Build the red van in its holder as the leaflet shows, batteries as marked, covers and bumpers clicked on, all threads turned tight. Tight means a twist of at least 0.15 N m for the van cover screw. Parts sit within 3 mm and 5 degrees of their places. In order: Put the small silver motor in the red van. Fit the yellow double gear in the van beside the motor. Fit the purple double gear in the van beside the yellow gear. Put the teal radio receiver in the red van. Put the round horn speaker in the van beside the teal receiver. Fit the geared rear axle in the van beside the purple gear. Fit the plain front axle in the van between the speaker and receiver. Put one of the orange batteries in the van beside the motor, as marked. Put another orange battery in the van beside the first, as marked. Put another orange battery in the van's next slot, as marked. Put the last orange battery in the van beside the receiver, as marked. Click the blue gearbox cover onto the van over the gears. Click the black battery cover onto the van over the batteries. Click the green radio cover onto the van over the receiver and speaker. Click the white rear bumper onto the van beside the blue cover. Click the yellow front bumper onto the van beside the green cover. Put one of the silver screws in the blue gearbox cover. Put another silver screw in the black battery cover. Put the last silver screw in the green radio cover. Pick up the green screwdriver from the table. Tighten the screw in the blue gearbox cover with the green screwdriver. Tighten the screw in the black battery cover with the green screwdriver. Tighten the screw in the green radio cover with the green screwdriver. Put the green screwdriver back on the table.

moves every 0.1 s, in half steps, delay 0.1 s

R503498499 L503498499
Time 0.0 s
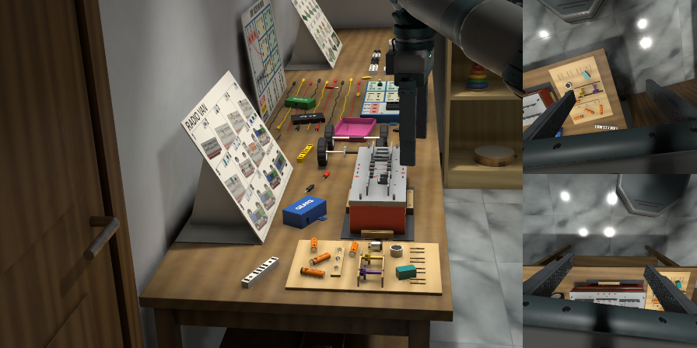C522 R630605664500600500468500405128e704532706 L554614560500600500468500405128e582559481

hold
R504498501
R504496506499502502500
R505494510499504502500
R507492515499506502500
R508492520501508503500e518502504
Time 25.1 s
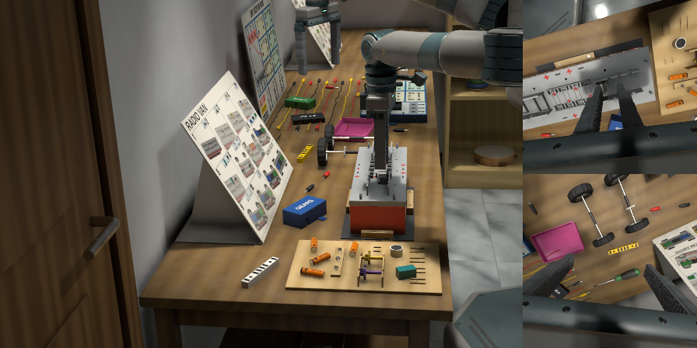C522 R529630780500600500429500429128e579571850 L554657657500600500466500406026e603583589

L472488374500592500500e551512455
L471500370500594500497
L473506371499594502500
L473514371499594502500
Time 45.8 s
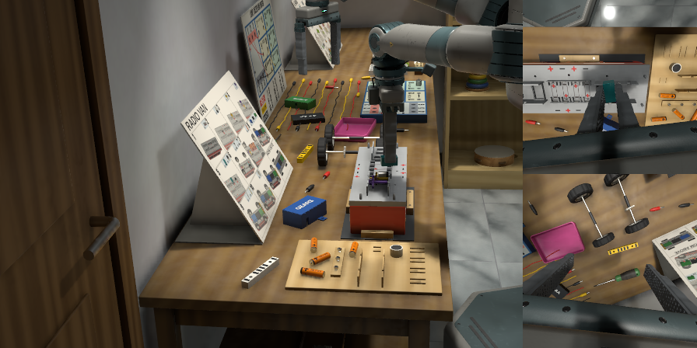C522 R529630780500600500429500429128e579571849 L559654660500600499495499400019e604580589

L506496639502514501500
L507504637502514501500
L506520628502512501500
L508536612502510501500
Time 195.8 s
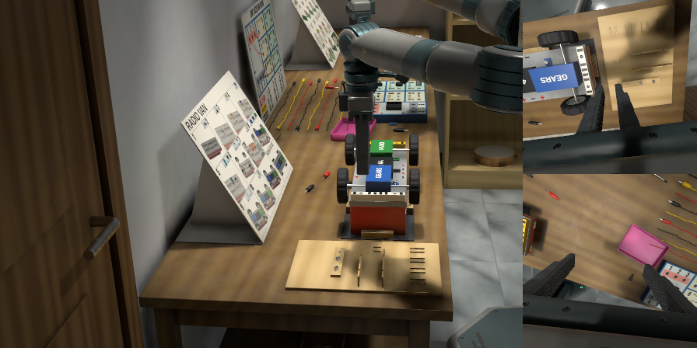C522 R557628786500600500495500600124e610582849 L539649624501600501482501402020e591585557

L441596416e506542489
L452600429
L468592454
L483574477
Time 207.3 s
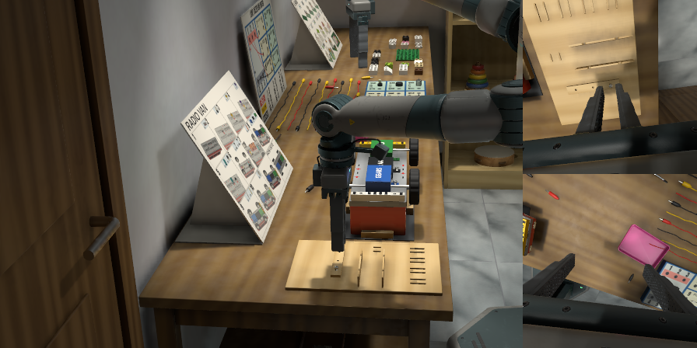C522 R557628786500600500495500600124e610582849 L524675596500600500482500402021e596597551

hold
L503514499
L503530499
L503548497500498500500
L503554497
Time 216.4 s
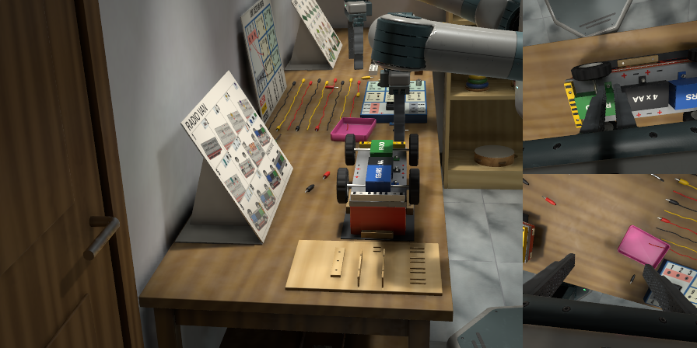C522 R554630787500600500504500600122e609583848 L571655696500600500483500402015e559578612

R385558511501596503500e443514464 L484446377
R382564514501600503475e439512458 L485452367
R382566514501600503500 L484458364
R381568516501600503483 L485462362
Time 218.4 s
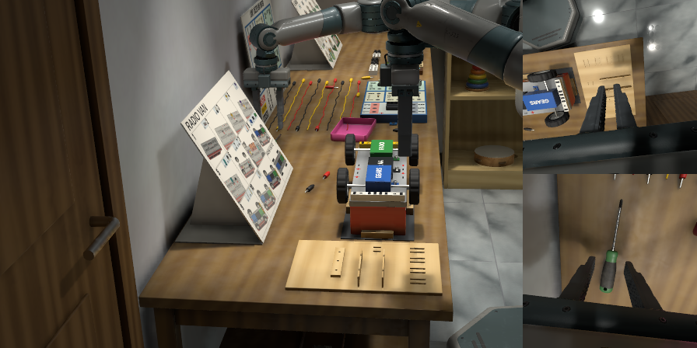C522 R493676795500600500597500477053e575600819 L556627594500600501482501402015e618584540

hold
hold
hold
R503496499 L501498503
L500498504
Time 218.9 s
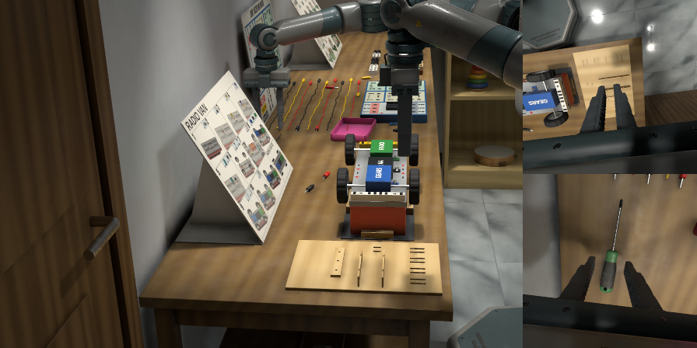C522 R493676795500600500597500477053e575600819 L556627593500600500483500402015e617584540

hold
hold
hold
R504516500
R505536498500502500500
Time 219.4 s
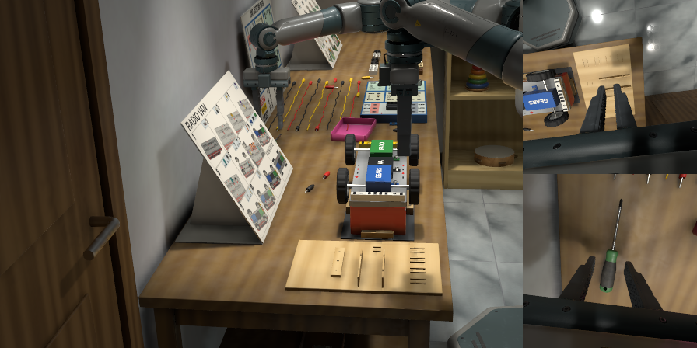C522 R493676795500600500597500477053e575600819 L555627594500600500483500402015e617584540

R507556498
R505564498
R504558500
R504546500
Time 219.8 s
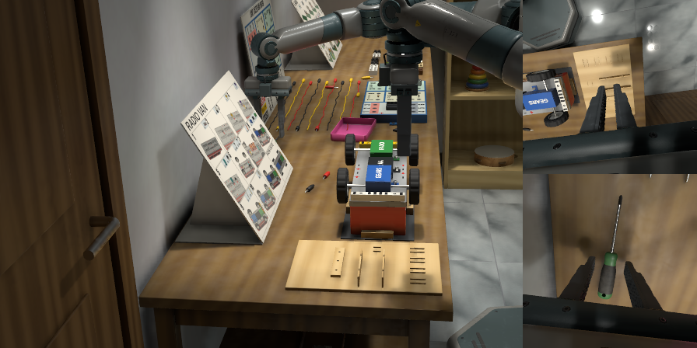C522 R493684794500600500597500477053e574604819 L555627594500600500483500402015e617584540

R502524501
R502510501
hold
hold
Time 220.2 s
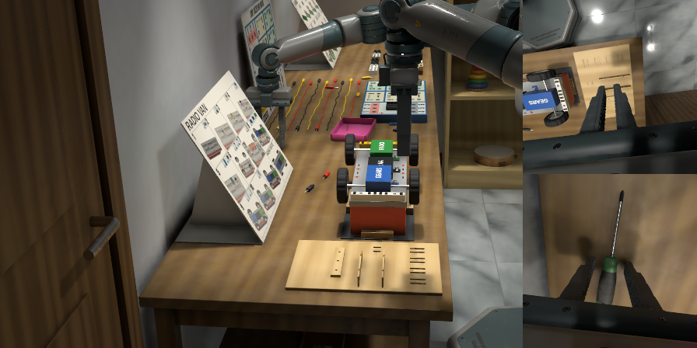C522 R493690794500600500597500477053e574608818 L555627594500600500483500402015e617584540

R502498501500500500460
R502498501500500500460
R502498501500500500465
hold
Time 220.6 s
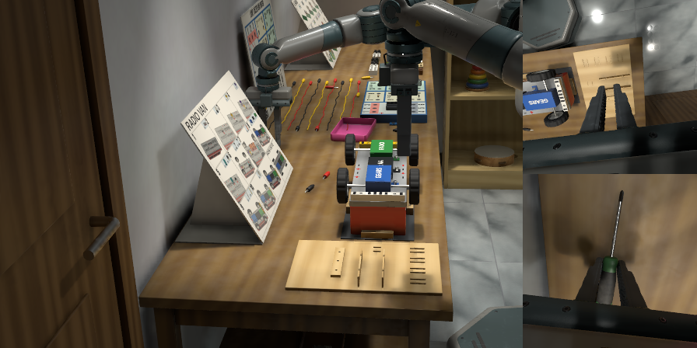C522 R493690794500600500597500477027e574608818 L555627594500600500483500402015e617584540

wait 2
R504476500
R506450496499500502500e500470504
R515420478495498502500
R528404459489496502500 L504496506
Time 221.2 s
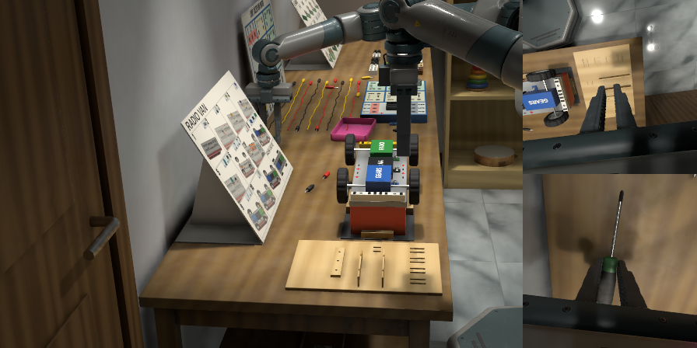C522 R494685794500600500597500477026e575606819 L555627594500600500483500402015e617584540

R541400436484494503500 L500490530506500500500
R551402425480494503500 L495484560513498499500
R556410412478494502500 L490474596522496498500e459480523
R560416407475492504500e524476528 L485468622527494495508e445476533
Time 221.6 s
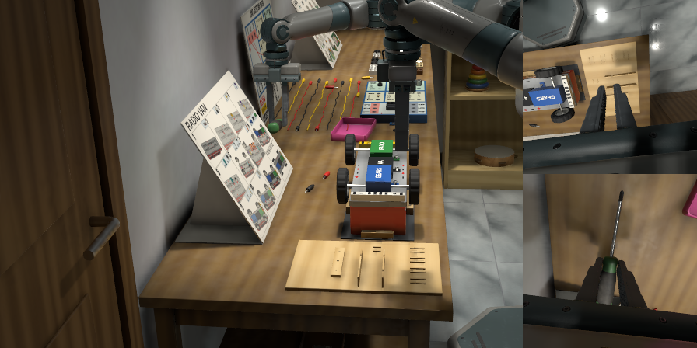C522 R499671785497600493598501479026e579599825 L555626598500600503483503402015e615584541

R564422402473492503500e521480523 L483464637531494497500e442476536
R565424400471492502500e520482520 L484462641531494497517e439480539
R565428398471492502500 L485462644533492497500e443484539
R566428397471490502500 L483460643534492495511e442484542
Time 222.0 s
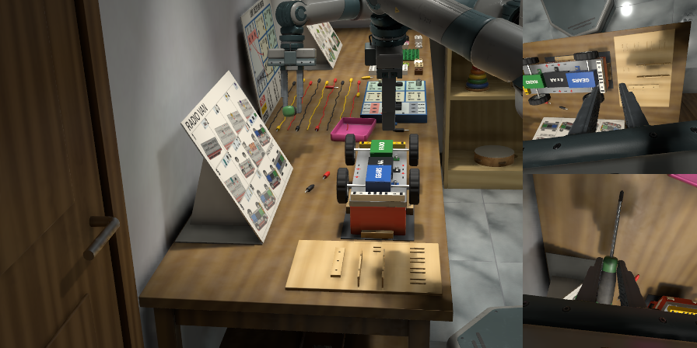C522 R509657768495598478599501483026e584595830 L552621620503598519487520403034e606579547

R569430395471490502500 L483460643536492496500
R569432393471490502500 L481460642535494498508
R569434393471492502500 L483460643535494498500
R570436392470492500500 L481460644534494500503
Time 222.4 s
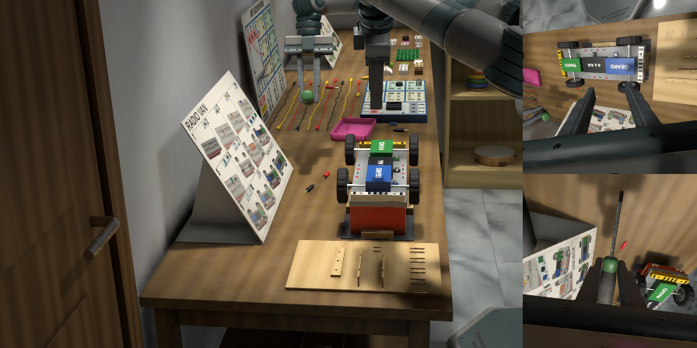C522 R521644748495592461599501489026e586593833 L549613647504592540492540409053e597577554

R570436392470490500500e497498497 L481460642535492498500e446498548
R570438392470490500500e494498493 L481458642534492500500e448498549
R570438392470490500500e491498490 L482458641534492500500e449500551
R569440395472492500500 L482458634534494500500e449508551
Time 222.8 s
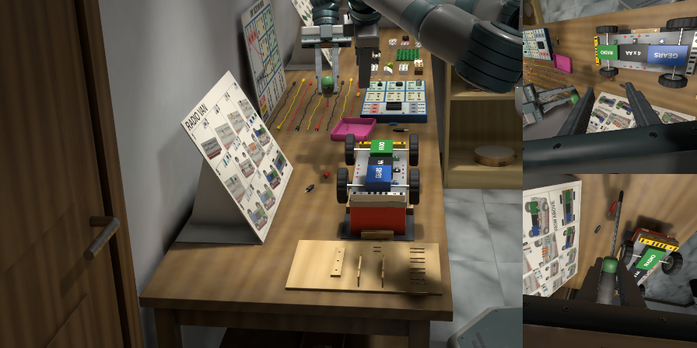C522 R533634730496584446600500494026e586592833 L546607672503582557496557418056e587576563

R559450411474492501500 L485464616530494500500e457506546
R547460430480494501500 L487470591523494500500
R529476457487496500500 L492482555515496501500
R517488478
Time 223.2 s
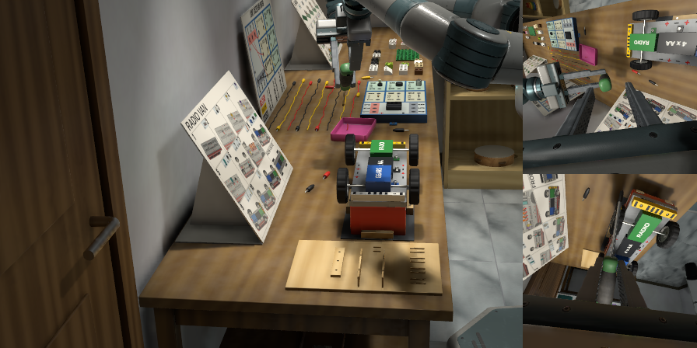C522 R541626717498577436600501498026e585592831 L543602690502573568499568427056e580576571

L500496506
hold
hold
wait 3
L503498497
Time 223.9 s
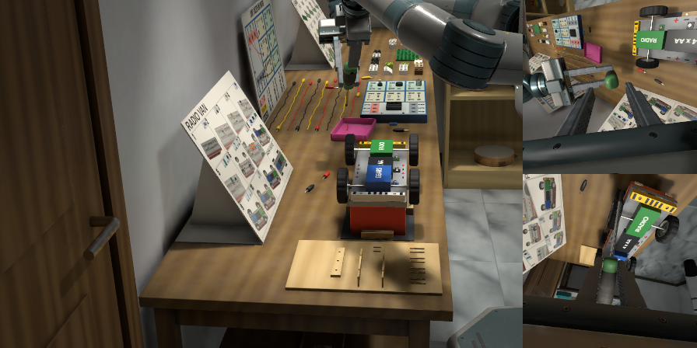C522 R543625714499575434600500498026e584592831 L543601693501571571499571429056e579576572

hold
hold
hold
L502512511
L502528524
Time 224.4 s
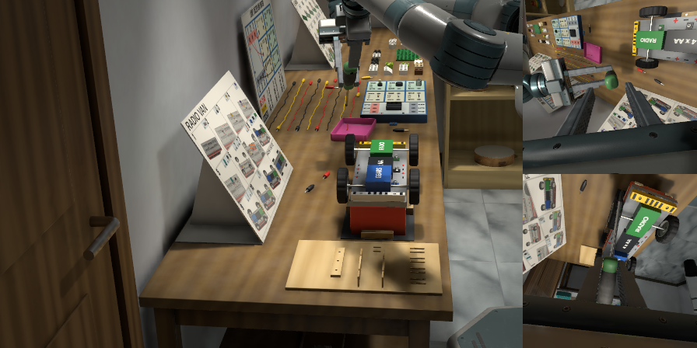C522 R543625714499575434600500498026e584592830 L543601693501571571499571429056e579576572

L501544539
L500550545501502503500
L503552550
L502552552
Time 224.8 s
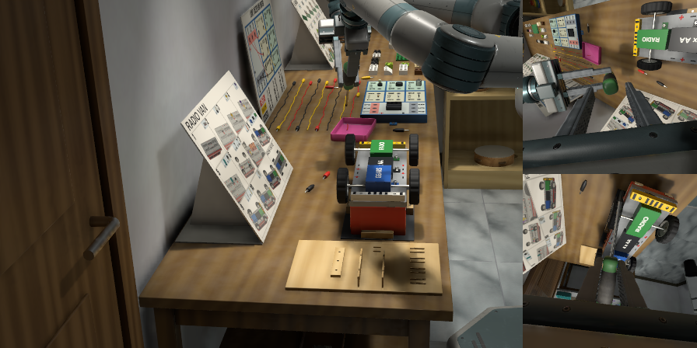C522 R543625714499575434600500498026e584592830 L542608699501571571499571429056e576579575

R503496499 L504552553500500500500
L503550550
L504540542e478510530
L503530531
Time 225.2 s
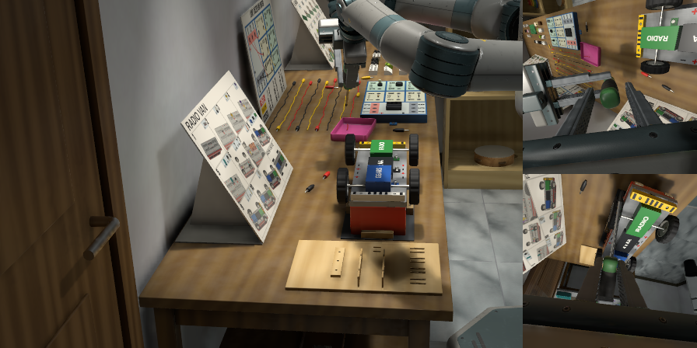C522 R543625714499575434600500498026e584592830 L543617708501571571498571429056e571582581

L504516518
hold
L502500501
hold
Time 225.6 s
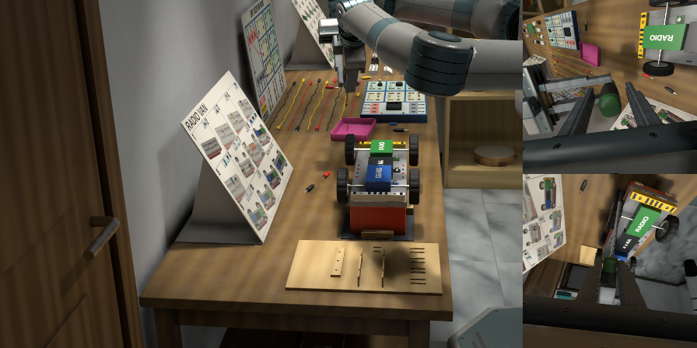C522 R543625714499575434600500498026e584592830 L543620712501571571499571429056e569583584

L503498499500500500460
L503498499500500500460
L503498499500500500460
L503498499500500500490
L503498499500500500490
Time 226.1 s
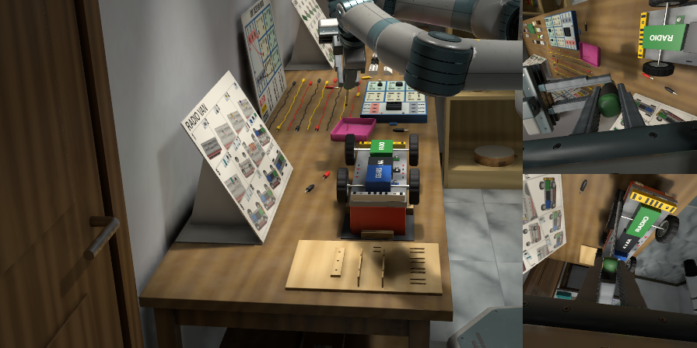C522 R543625714499575434600500498026e584592830 L543620712501571571499571429029e569583584

L503498499500500500490
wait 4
R503498499500500500525
hold
hold
hold
R502490507
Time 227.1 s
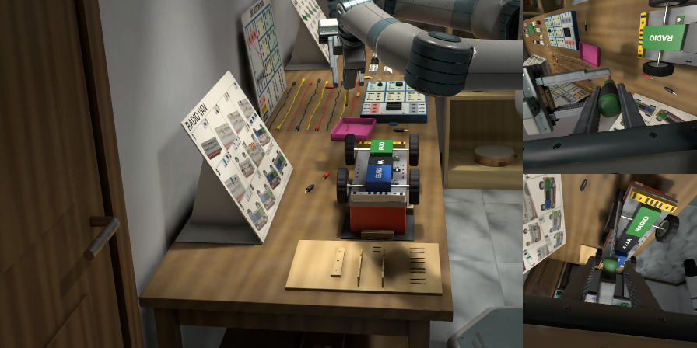C522 R543625714499575434600500498051e584592830 L543620711501571571499571429029e569583584

R503474520
R502454546
R503440572 L502498501
R502444597 L505492487496492500500
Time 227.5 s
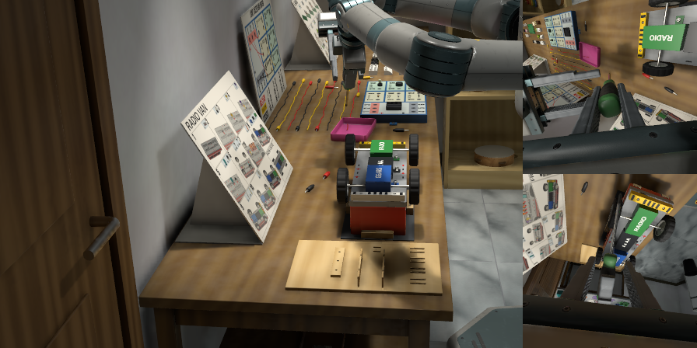C522 R543620719499575434600500498051e586591832 L543620711501571571499571429029e569583584

R503462614e561500555 L512484462485480501500
R503484614e562508553 L524472430471464498500
R504496598e552510543 L536462398458450493500
R505502566 L543458377449440488500
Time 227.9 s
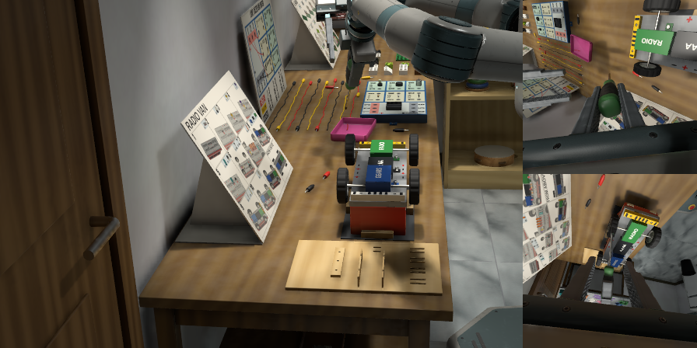C522 R543614735499575434600500498051e596591841 L544619706495576565506565425029e572576581

R502502535 L549460362445432482500
L551470357445430475500e561388503
L556480354447428470500
L556494365452434467500
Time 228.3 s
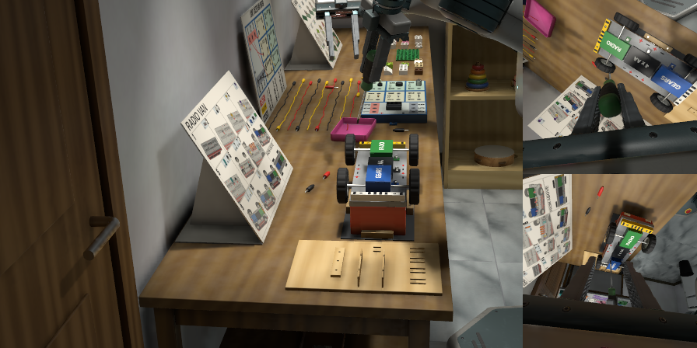C522 R543615744499575434600500498051e601592845 L553612681483594531547535419029e583554578

L553510385461442468500
L543528412470456472500
L533542435480468478500
L523552455487478484500
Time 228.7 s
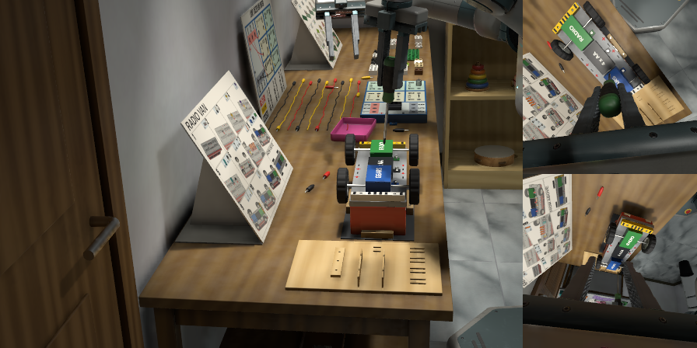C522 R543615744499575434600500498051e601592845 L560614663495600505575507434029e590546578

L514560473493486491500e488518498
L509560486
L507558494
L505542498
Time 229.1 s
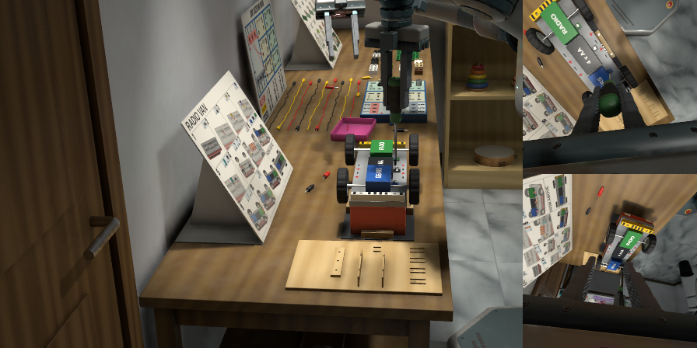C522 R543615744499575434600500498051e601592845 L563625658500600500580500440029e588549577

L503524497500500500500
L503508499
hold
hold
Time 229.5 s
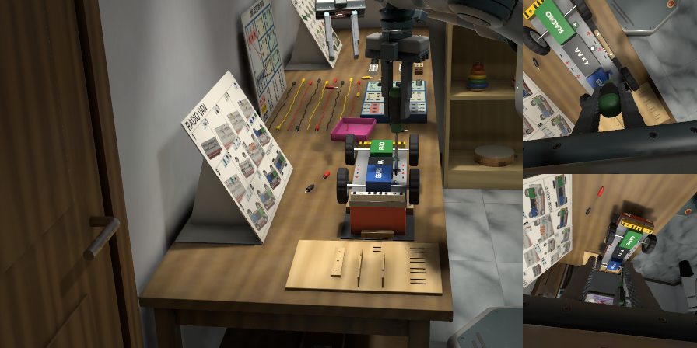C522 R543615744499575434600500498051e601592845 L563629658500600500580500440029e587551577

L499506497
R503498499 L497516497
L497520497
L499518497
L501514498
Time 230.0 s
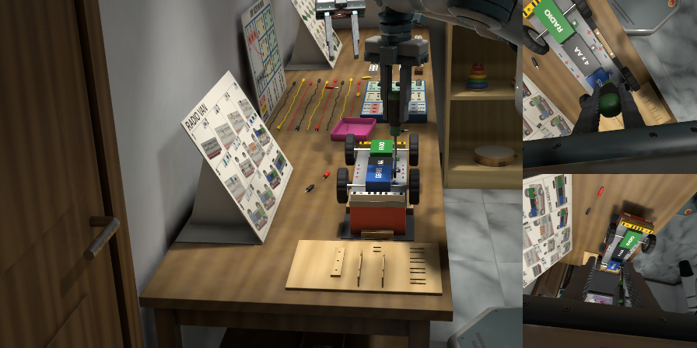C522 R543615744499575434600500498051e601592845 L562631658500600500580500440029e586553577

L503510499
hold
hold
hold
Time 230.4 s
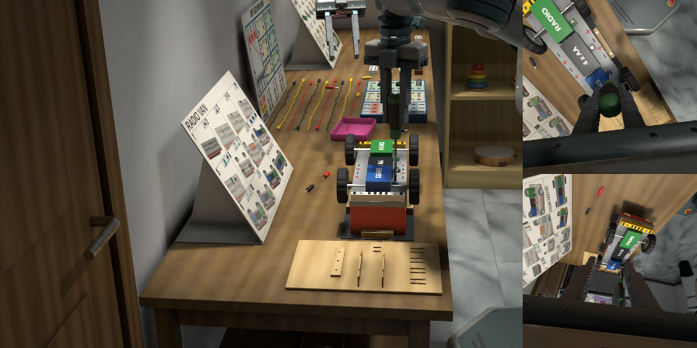C522 R543615744499575434600500498051e601592845 L562633658500600499580500440029e585553577

L500508500502544501500
L500508500502590501500e488530493
L500508500502624501500e486536493
L502506501502632501500
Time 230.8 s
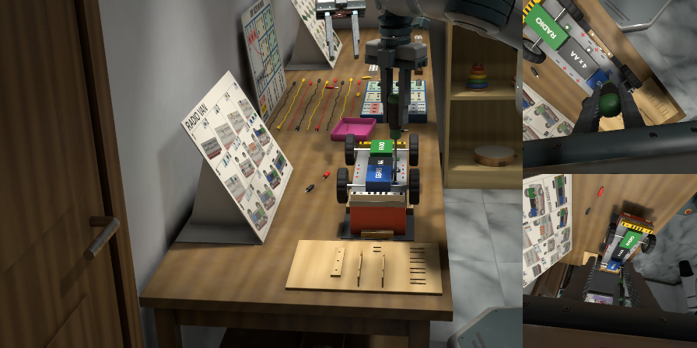C522 R543615744499575434600500498051e601592845 L562633658500600499566499425029e584555577

L503506499502636501500
L503506499502636501500
L503506499503638499500e486540493
L503506499502636501500
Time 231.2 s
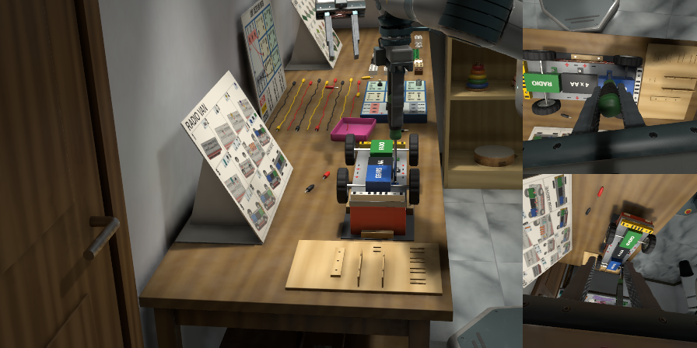C522 R543615744499575434600500498051e601592845 L562633658500600499493499400029e582561576

L503506499500636500500
L503506499500636500500
L503506499500638500500e488534498
L503506499501638498500
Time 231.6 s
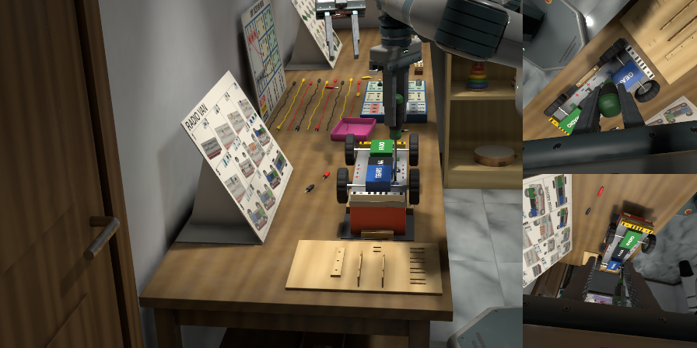C522 R543615744499575434600500498051e601592845 L562633658499600500423499436029e580566575

L503506499500638500500
L503506499500636500500
L503506497500636500500e487538500
L503506497500636500500
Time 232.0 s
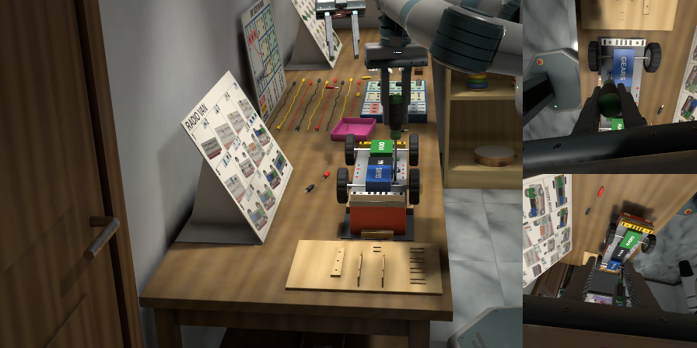C522 R543615744499575434600500498051e601592845 L562633658500600500400500501029e578572575

L503506497500638500500e489534500
L501506498500638500500
L501506498500638500500e490528505
L501506498500636500500
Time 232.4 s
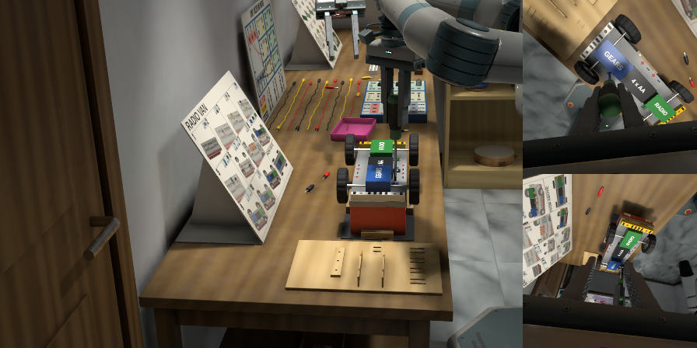C522 R543615744499575434600500498051e601592845 L562633658500600500439500579029e577577575

L501506498499636502500
L501506498499636502500
L501506498499638502500e490530505
L501506498499630502500
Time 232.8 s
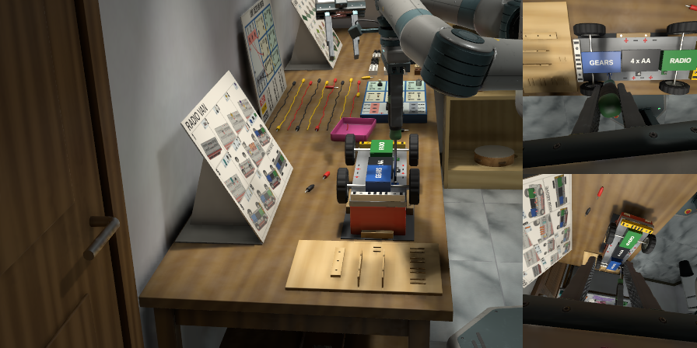C522 R543615744499575434600500498051e601592845 L562633658501600500515500599029e575581575

L501506498499592502500
hold
L501506498501518503500
hold
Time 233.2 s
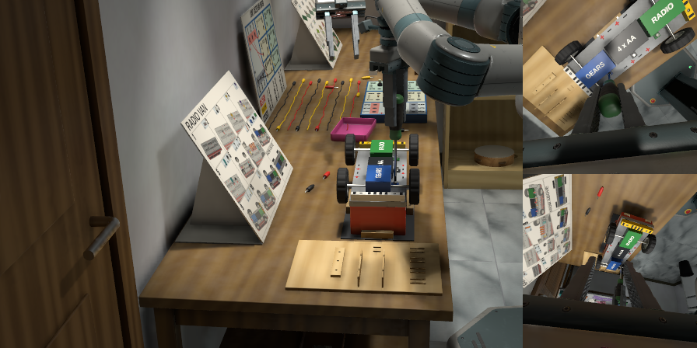C522 R543615744499575434600500498051e601592845 L562633658501600500567500574029e574584576

hold
hold
L501496498499494502500
L501486498499482502500
